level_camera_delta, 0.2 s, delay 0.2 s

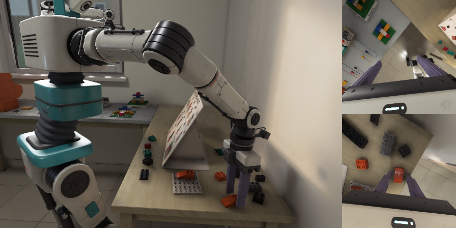R 210 419 565, 0 100 0, 24 0 -97, 54. L -368 49 1345, 0 100 0, 72 0 -70, 128. Base. Camera 445, 1 27 96, 100 -3 0

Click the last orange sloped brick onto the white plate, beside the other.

R500508500500500499460 L500500500 B500500500
